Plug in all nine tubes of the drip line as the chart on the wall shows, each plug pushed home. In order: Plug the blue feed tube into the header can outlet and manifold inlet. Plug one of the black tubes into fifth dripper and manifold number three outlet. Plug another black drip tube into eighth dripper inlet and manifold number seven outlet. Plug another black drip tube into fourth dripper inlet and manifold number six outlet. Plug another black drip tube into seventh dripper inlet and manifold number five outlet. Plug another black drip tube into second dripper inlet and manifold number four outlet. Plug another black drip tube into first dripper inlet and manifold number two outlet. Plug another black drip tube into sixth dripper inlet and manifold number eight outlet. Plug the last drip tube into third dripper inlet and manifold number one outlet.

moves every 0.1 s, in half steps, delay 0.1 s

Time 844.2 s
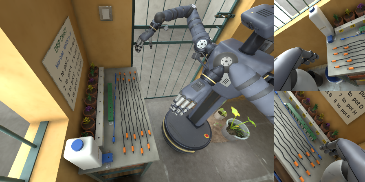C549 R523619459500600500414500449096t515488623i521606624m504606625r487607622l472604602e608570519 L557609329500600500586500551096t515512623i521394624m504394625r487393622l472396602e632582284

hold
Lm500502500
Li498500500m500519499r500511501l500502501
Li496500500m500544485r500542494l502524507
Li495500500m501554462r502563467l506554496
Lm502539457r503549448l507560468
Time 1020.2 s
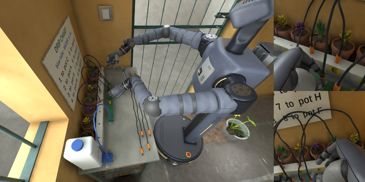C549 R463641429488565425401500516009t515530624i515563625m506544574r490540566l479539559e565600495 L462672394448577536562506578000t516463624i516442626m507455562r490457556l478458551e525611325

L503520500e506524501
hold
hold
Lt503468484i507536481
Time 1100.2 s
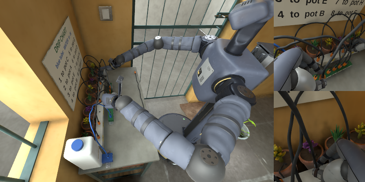C549 R440666419472577443410500544000t515538624i516554626m506545564r490543557l478541551e548610468 L476636359516567572598482494001t515465624i516441626m507455563r489457555l478458551e548588266

R509464520t499491500i498509499m500500503 L496502540497482495500
R516446533500494500500t500494500i499506500m500500502r500500502l500500503e513462542 L494500568494476492500e460464550
R523438543500490500500t500498500 L492502589494472487500e445462575
R528434546500486500500i500500501m500500502r500500502l500500501 L489504599492470486500
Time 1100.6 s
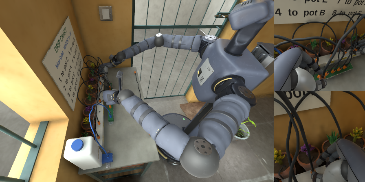C549 R442661422472577443410500544008t515530624i515563625m506544571r490541563l479539558e549606474 L475636365512568573598479503001t515465624i516441626m507455563r489457555l478458551e543584272

R538438544499482498500t500501500m500500502r500500502 L487504600492468486500
R555450537499482498500i500499500 L487504600492468489500
R569468532500482500500 L490504600490468493500e457480616
R577486529500482500500 L491504602489468498500e466480625
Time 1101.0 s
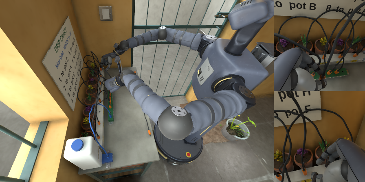C549 R451646432480577440405500532009t515530624i515564626m506544574r490541566l478539560e557599487 L471638389502572569591470529001t515465624i516441626m507455563r489457555l478458551e531579293

R580502529500480500500 L488504601487470502500t502483494i503519493e474490633
R580512534499480498500 L487510600487470502500t502484495i503517494e483502639
R577516539499482498500 L484520595487470502500e494512644
R576518545500482500500 L475542576486470505500t502481493i503520492e503532635
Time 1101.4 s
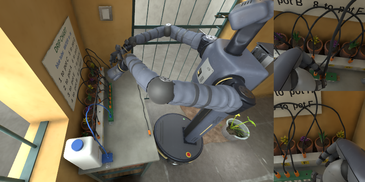C549 R469645439488577438402500518008t515530624i515563625m506544574r490541566l478539560e570599500 L468639411487578561581473552001t515465624i516442626m507455563r489457555l478458551e525577322

R575522547500480500500 L469564554486468508500t502484494i503517493e510560618
R568520545499482498500 L470578526486470512500t502481493i504520492e511586585
R563520541499482498500e529510516 L475582506487472516500t502478491i504523490e512598562
R560518541500480500500e552512522 L479582495489476522500t503475490i504525489e517594549
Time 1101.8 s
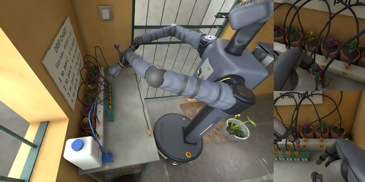C549 R485649449496577436400500505008t515530624i515563625m506544574r490541566l478539560e585602509 L462652423470583547568484571001t515465624i516442626m507455563r489457555l478458551e526589348

R559516539501482502500e550518519 L487574495490480524500t504473488i502528486e522586548
R545514529502484499500 L494552499494488519500t507471486i503530484e519564531
R524506517500488500500 L498528501498496514500t509471487i505530485e511536512
R509504506500494500500 L498514497t506478491i503524489
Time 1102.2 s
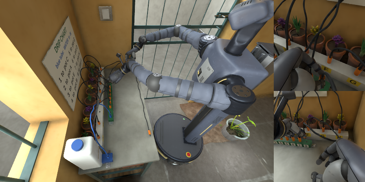C549 R497653457505577437400500492008t515530624i515563625m506544574r490541566l478539560e594605513 L458667422451580536558499581000t511463624i517442626m507455563r489457555l478458551e531607357

Lt504486495i502516494m500500499
Lt504486496
hold
hold
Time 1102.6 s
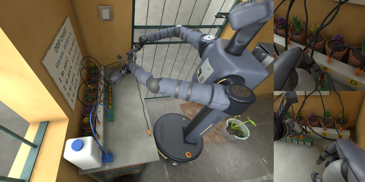C549 R498653458506577437401500490008t515530624i515563625m506544574r490541566l478539560e595605514 L457668422449578536558501581001t512465624i516442626m507455562r489457555l478458551e531609357

hold
hold
L502504499508500494500e496510488
L502508499515500490500e494520477
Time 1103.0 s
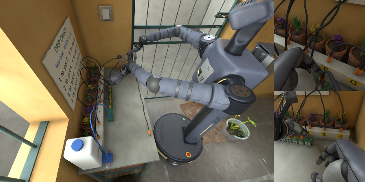C549 R498653458506577437401500490008t515530624i515563625m506544574r490541566l478539560e595605514 L457668422449578536558501581002t513466625i516443625m507455562r489457555l478458551e531608357

L500510497516500488500e494524475
L500510497515500490500e497526478
L499508498508500494500e501520487
L496508498503500498500e502514496
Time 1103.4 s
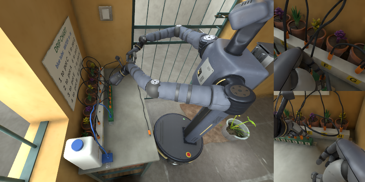C549 R498653458506577437401500490008t515530624i515563625m506544574r490541566l478539560e595605513 L458670422455578544558488581002t513466625i516443625m507455562r489457555l478458551e530613352

L496508498t504482494i503516494m500500501e503512498
L497508495t504479492i503519492e502512496
L498508497t504476491i504522491
L499510498t505474490i505525489
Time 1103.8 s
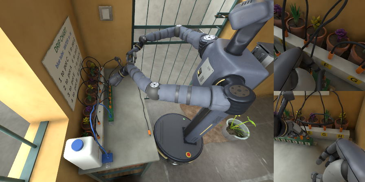C549 R499653458506577437401500490008t515530624i515563625m506544574r490541566l478539560e595605513 L457671422456578545558486581001t513465625i516443626m507455562r489457555l478458551e531616352

L500510500t505471488i505528487
R500500500 Lt506469486i506530485
hold
hold
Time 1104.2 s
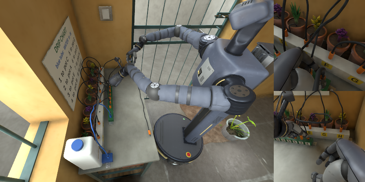C549 R499653458506577437401500490008t515530624i515563625m506544574r490541566l478539560e595605514 L457672421456578545558486581001t513465624i517443626m507455562r489457555l478458551e531616352

hold
hold
R497500500
hold
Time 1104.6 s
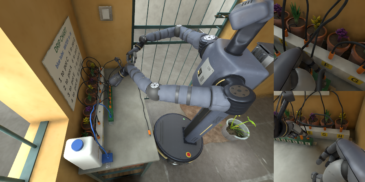C549 R499653458506577437401500490008t515530624i515563625m506544574r490541566l478539560e595605514 L457672421456578545558486581000t513465624i516443626m507455562r489457555l478458551e531616352

hold
hold
hold
hold
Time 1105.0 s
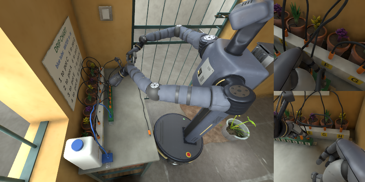C549 R499653458506577437401500490008t515530624i515563625m506544574r490541566l478539560e595605513 L457672421456578545558486581000t513465624i516443626m507455562r489457555l478458551e531616352

hold
R497502500 L500512500t507464483i507534481
L500518500t507463482i507535480e507516503
L500522500e508522504
L502526499e507522503
hold
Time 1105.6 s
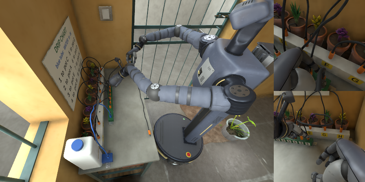C549 R499653458506577437401500490008t515530624i515563625m506544574r490541566l478539560e595605513 L457672421455577545558487581000t513465624i516443626m507455562r489457555l478458551e531618352

hold
L498520501
hold
hold
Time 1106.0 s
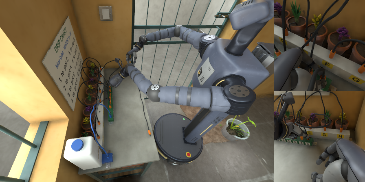C549 R499653458506577437401500490008t515530624i515563625m506544574r490541566l478539560e595605513 L457673421455577545558487581000t513465625i517444626m507455562r489457555l478458551e532619352

hold
hold
hold
hold
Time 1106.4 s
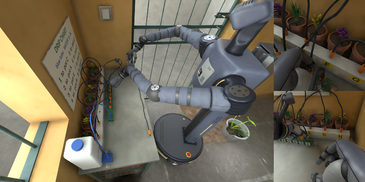C549 R499653458506577437401500490008t515530624i515563625m506544574r490541566l478539560e595605513 L457673421455577545558487581000t513465625i517444626m507455562r489457555l478458551e532619352

hold
L500512500t506465483i506533482r500500501
L500504500t504478491i503520491m500499503l500501501
L497502500t502496498i500502498m499501510r500502505l501502506
L497500500t502504500i498494500m499500508r500503509l501503506
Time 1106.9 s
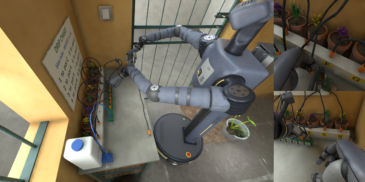C549 R498653458506577437401500490008t515530624i515563625m506544574r490541566l478539560e595605513 L458673421456578545558486581001t514465624i520443626m507455564r490457557l478459552e532619351

Lt502505500i496494500m500500507l501501506
L496496498498500501500i497495500m500499508
L496490501488500511500i497497499m500499508r500500502l500500502
L495484503481500521500i497498499
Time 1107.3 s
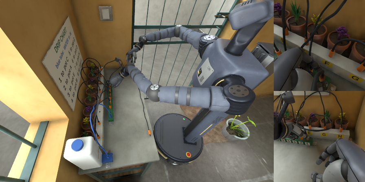C549 R498653458506577437401500490008t515530624i515563625m506544574r490541566l478539560e595605513 L458673422455578544558488581007t515470624i516437625m507457574r490460565l479461559e532619352

L496484501485500518500t500499500i498498500m499498504
L497490500495500506500m499499502
hold
hold
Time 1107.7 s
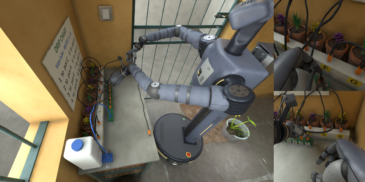C549 R498653458506577437401500490008t515530624i515563625m506544574r490541566l478539560e595605513 L457670422448577537558500582008t515469624i515435625m506456578r490460566l478461559e533618355

Li499501500m500499499
hold
R502500499 Li499502500m500500499
Li500501500m499500499
R503500500 Li500501500m499500498
hold
Lm500501498
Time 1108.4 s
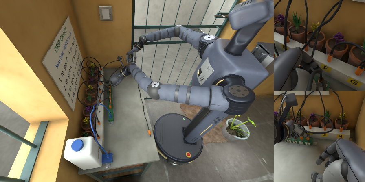C549 R499653458506577437401500490008t515530624i515563625m506544574r490541566l478539560e595605514 L457670422448577537558500582007t516469624i515437626m506455576r490460566l478461559e533618355

Lm500501498
L503502500t500496500i501505500m501501499
L506504498
L506504498t499496500i500505500
Lt499496500i500505500
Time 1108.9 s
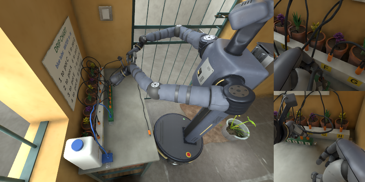C549 R499653458506577437401500490008t515530624i515563625m506544574r490541566l478539560e595605514 L458671422448577537558500581002t516466624i516441626m506456574r490460566l478461559e533619355

Lt500496500i501505500
Lt500498500i500501500
L500502500t501491497i502511496m500500499r500500499
L497506502t501489497i502513496m500500497r500500497l501499498
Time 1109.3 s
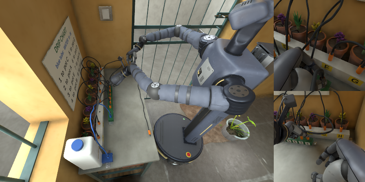C549 R499653458506577437401500490008t515530624i515563625m506544574r490541566l478539560e595605514 L458671422448577537558500581000t515464625i516444626m506456574r490460566l478461559e533619355

L497510502t501488496i502513495
L500518500t501488496i502514495m500500497r500500497l501500497
L502526499t501486495i502514494m500500497r500499498l500500498
L502532499t501485495i503515494m500500497r500499498l500499498
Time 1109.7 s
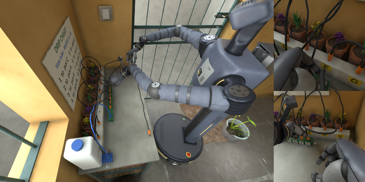C549 R499653458506577437401500490008t515530624i515563625m506544574r490541566l478539560e595605514 L458671422447577537558500581000t516463625i517446626m506456571r490460563l479461557e533619355

R496502501 L500540500t501483494i503516494r500499498
L500546500i502517493m500500498l500499499
L502546499t499481493l500500499
Lt499481493i501519492r500499499
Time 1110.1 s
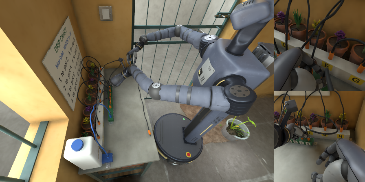C549 R499653458506577437401499490008t515530624i515563625m506544574r490541566l478539560e595605514 L458673421446576537558501582000t519463624i519446626m506456568r490459561l478460555e534621356

L501530502t498486496i501514495
L500512503t497492498i500508497m500500501
L501498504m500500502r500501501l501500501
L500492503
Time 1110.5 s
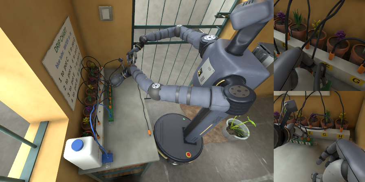C549 R499653458506577437401500490008t515530624i515563625m506544574r490541566l478539560e595605514 L458673421447576537558501582000t518463625i517446626m507456567r490458560l478460554e534620355

L501490502t500491497i502510497m500500502r500501502l501500502
L501490502t500490497i502512496
Lt500489497i502513496
Lt501488496i502514495m500500499r500500499l500500499
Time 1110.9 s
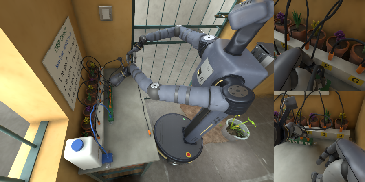C549 R498653458507577437401500490008t515530624i515563625m506544574r490541566l478539560e595605514 L458672422448577537558500582000t515462624i516445626m507457569r490459561l479460556e533620355

Lt502487495i503516494
Lt502486495i503517494
R502500499 Lt502485494i503518493m500500499r500499499l500500499
Lt502483494i503519492
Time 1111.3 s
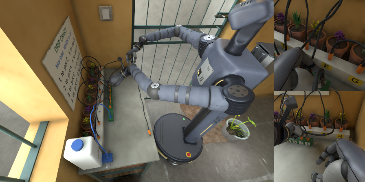C549 R498653458506577437401500490008t515530624i515563625m506544574r490541566l478539560e595605514 L457672422448577537558500582000t514462624i516445626m507456569r490459561l479460555e533620355

Li504520492m500500499r500499499
L500498500t502486495i502516494
L500502500t501496498i500505497m499500503r500500502l500500502
L502504499t502506500i500494499m499500506r499499503
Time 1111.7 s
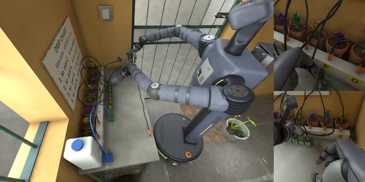C549 R498653458506577437401500490008t515530624i515563625m506544574r490541566l478539560e595605514 L457672422448577537558500581000t514462624i516445626m507456568r490458560l478460554e533620355

L502502499t501508500i499491499r499499503
R500502500506500501500 L507486495t501508500i498491499r500500502l500500502
R502504499514498502500 L515466487t500504500i499495500m500499503
R504508499521498502500 L529446475i499497500m500500502r500501501
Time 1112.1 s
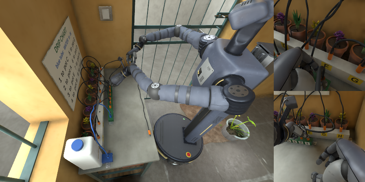C549 R499654458506578438401500490008t515530624i515563625m506544574r490541566l478539560e595605514 L458671422448577537558500581006t515469624i516438625m506456574r490458563l478460557e533620354

R507512500527498503500 L541430468m500501500r500501501l501500501
R507514500528500505500 L548424461495502496500i500500501m500500499e473464438
R507516500528500505500 L552426456486506490500m500500499r500501501e477456443
R508516501530498504500 L556438448478510486500i500501500r500501501l500501501e481456445
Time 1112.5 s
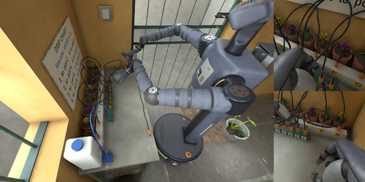C549 R500656459505588453401499488008t515530624i515563625m506544574r490541566l478539560e595602514 L466657415449578536558501581009t515470624i515436625m506456575r490459565l479460558e527614342

R508516501530498504500 L558450440473512482500
R507516500530500504500 L558466430469514480500r500500501
R507516500528500505500 L559478424469514480500
R507518500528498505500 L561490423469514480500e495460440
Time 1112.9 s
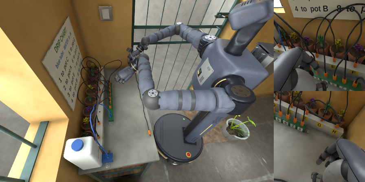C549 R501660460502596474401499488008t515530624i515563625m506544574r490541566l478539560e594600514 L479646402461589525566508575009t515470624i515437625m506456574r490460566l478461559e524606330

R507518500530498504500 L558500422469514480500e496436449
R506516501530498504500e490500497 L557504421469514480500e500420451
R507516503530498504500e485500493 L558504420469514480500e506416459
R508518501530500504500e484502494 L558504420469514480500e510414466
